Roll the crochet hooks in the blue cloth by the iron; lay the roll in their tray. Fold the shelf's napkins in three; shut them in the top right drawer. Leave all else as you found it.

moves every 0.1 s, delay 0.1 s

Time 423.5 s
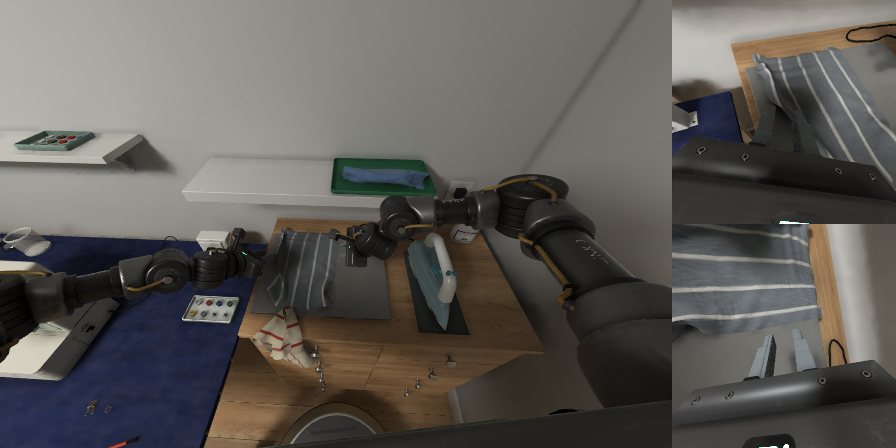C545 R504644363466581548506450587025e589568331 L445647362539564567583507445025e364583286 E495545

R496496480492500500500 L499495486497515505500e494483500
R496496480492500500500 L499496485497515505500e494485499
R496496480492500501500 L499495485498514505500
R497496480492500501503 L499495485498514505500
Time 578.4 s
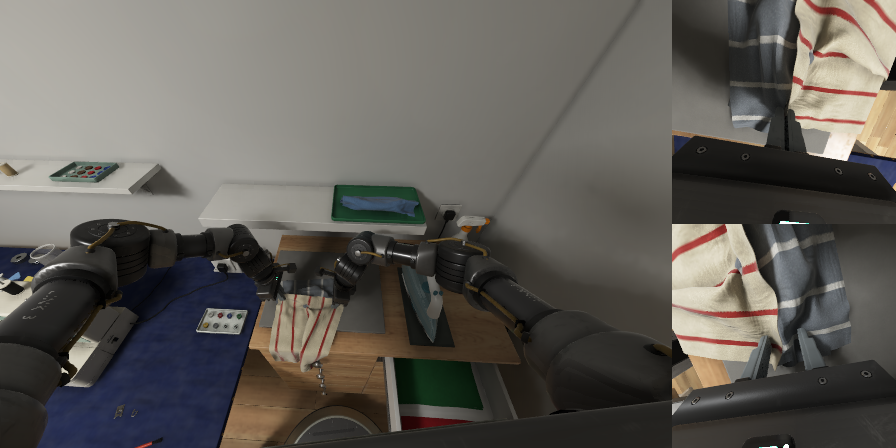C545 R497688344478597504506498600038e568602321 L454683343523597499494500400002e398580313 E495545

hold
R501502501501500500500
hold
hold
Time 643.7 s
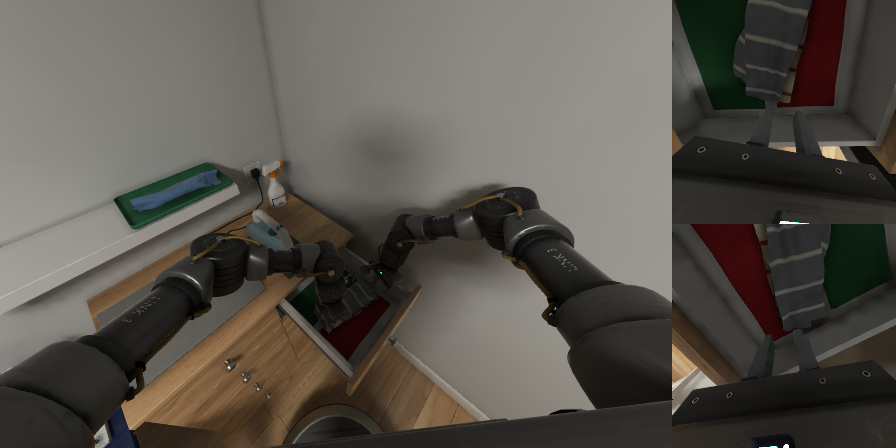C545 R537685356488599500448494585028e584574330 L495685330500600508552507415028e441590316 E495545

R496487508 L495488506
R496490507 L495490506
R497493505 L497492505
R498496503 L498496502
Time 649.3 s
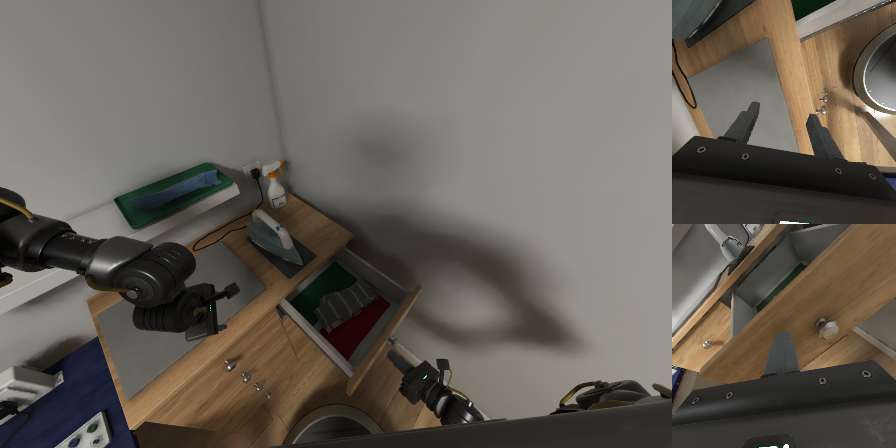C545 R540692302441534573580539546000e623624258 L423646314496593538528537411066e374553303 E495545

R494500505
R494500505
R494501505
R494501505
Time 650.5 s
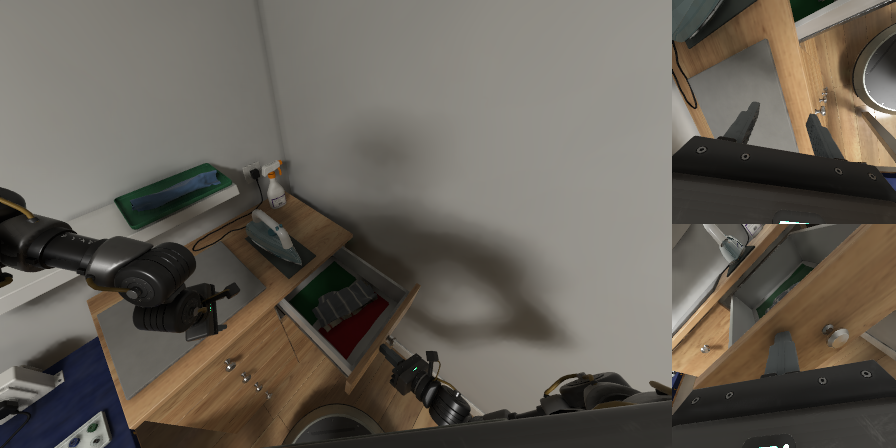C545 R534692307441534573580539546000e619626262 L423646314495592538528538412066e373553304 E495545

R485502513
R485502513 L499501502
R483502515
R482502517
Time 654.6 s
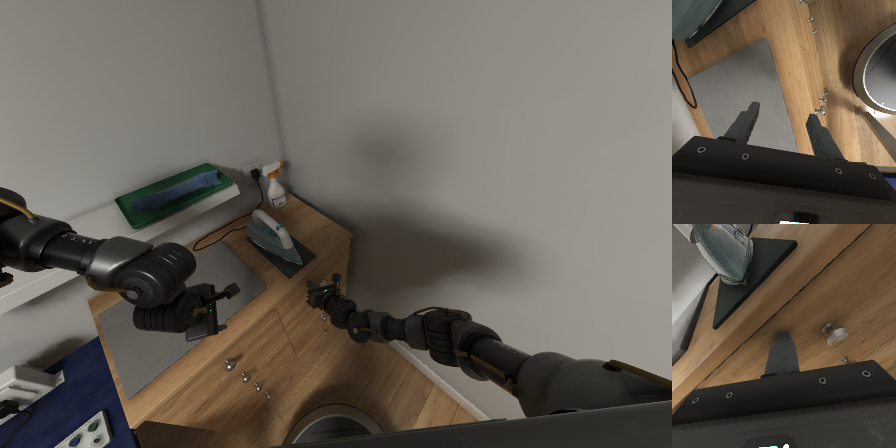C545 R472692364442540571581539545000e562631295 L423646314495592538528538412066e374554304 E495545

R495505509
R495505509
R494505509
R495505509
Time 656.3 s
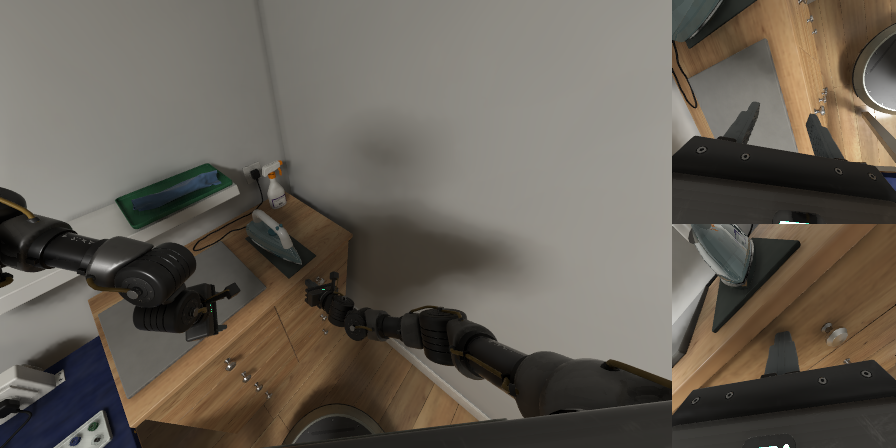C545 R470692366442540571581539545000e558630297 L423646315495592538528538412066e373554305 E495545

R498504506
R506503499
R513502491
R519498483
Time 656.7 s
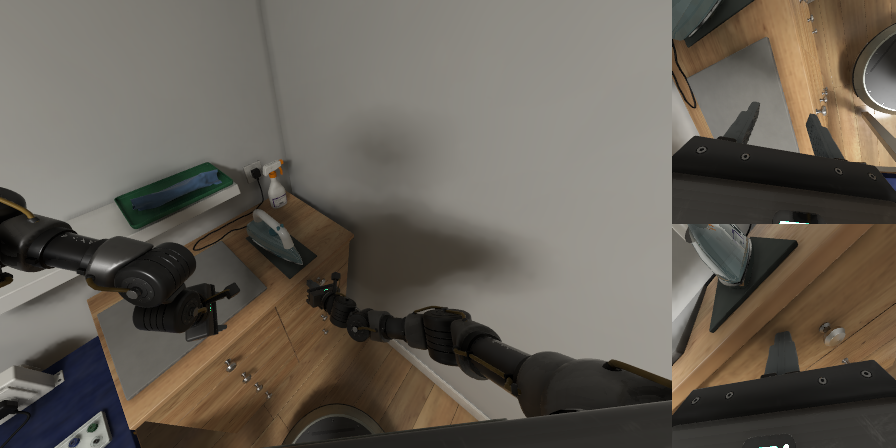C545 R474693363442541571581538544000e563630294 L424646314496593537528537411066e375553303 E495545

R523496479500501500514
R523495479500500500500
R520495480499500499528
R518495481e526497497
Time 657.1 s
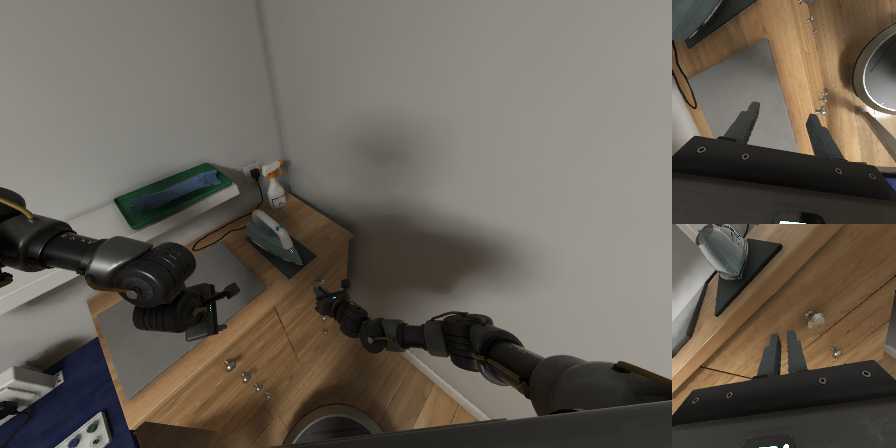C545 R483691355443542571582538543025e576631292 L423646314496593538528537412066e374553304 E495545

R517495479499500499516
R517493479
R517492477499500499514
R516491478499500499500
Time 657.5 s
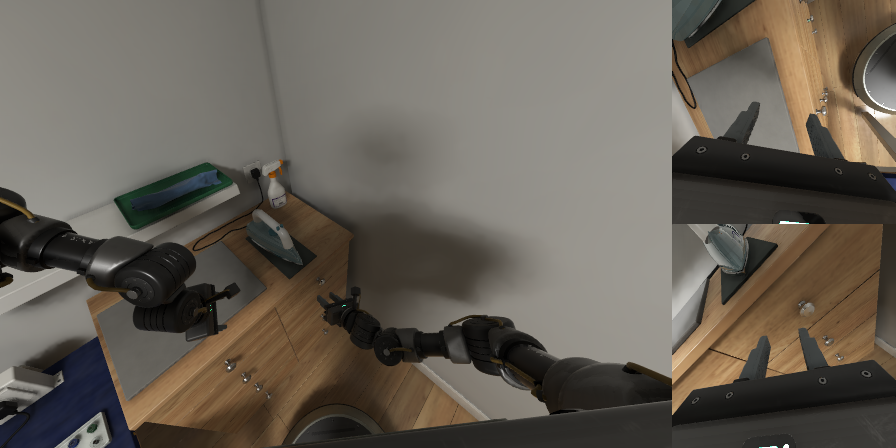C545 R490688345444544570582537543055e586630289 L423646314496593538528537411066e374553303 E495545

R515491478499500499514
R515490478499500500500
R514489477499500500513
R513489477499500499500
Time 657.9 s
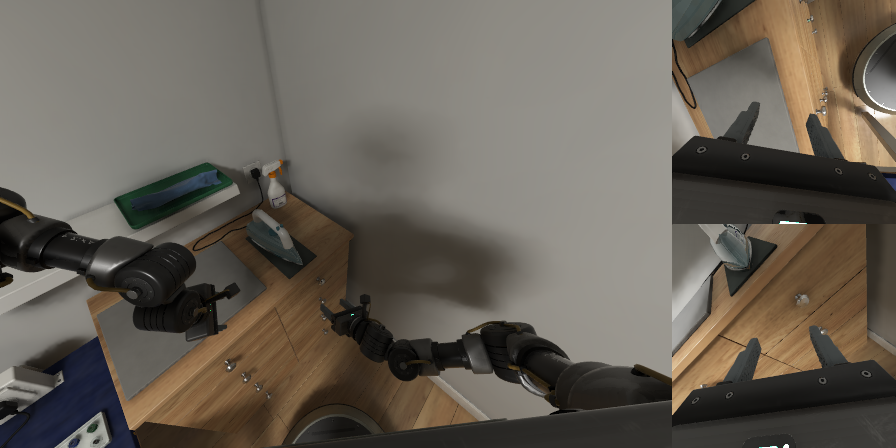C545 R496684337444545569583537542076e593630286 L423646314496593537528537411066e374553303 E495545

R512489478499500499507
R509490482
R507493488
R503496493
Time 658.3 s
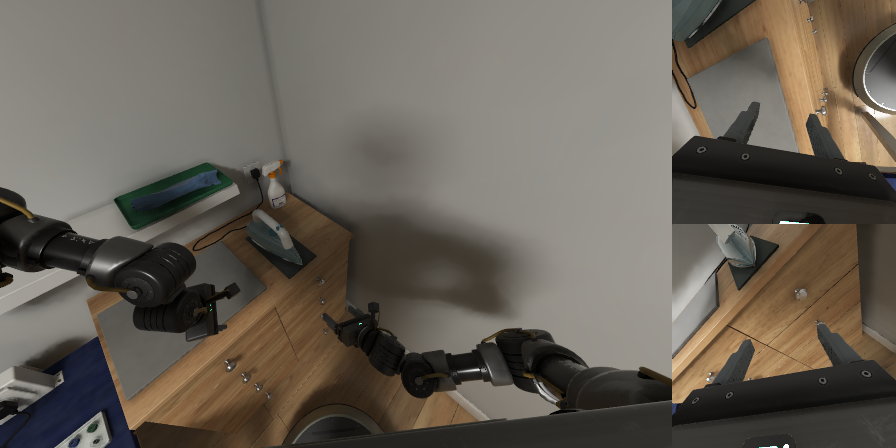C545 R501680328445547569583537542089e600629282 L423646314496593538528537411066e374554303 E495545

R501499497
hold
hold
hold
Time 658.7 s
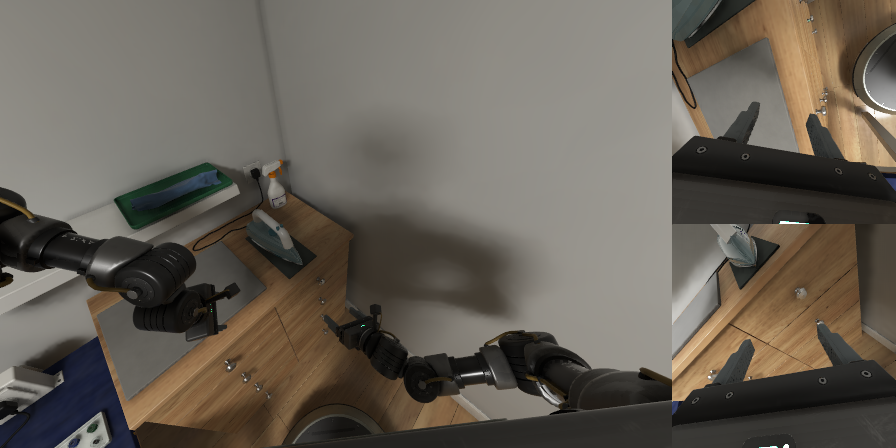C545 R501679328445547569583537542089e601629281 L423646314496593538528537411066e374553303 E495545

hold
hold
hold
hold
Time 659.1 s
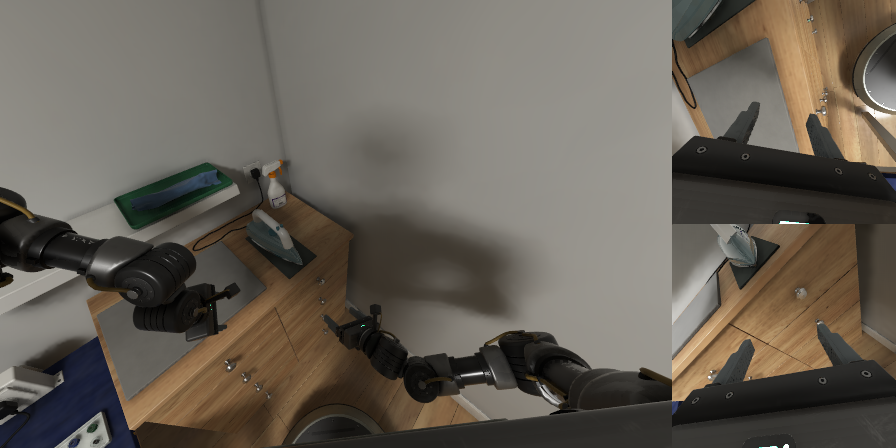C545 R501679328445547569583537542089e601629281 L423646314496593538528537411066e374553303 E495545

hold
hold
hold
hold
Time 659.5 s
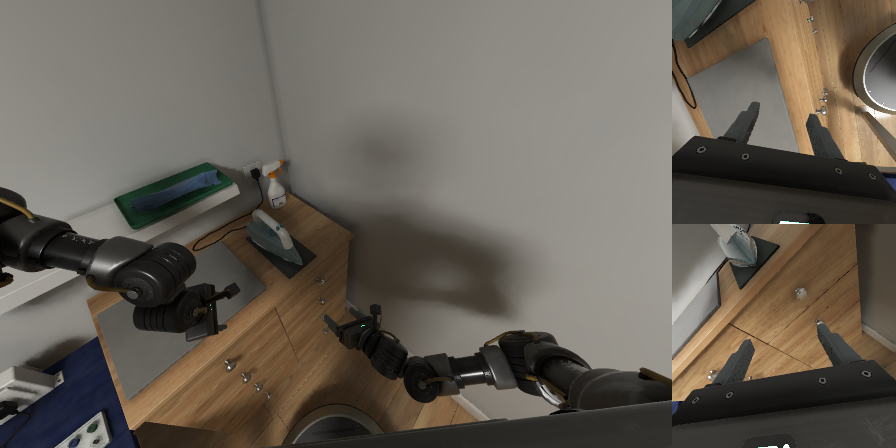C545 R501679328445547569583537542089e601629281 L423646314496593538528537411066e374553303 E495545

done
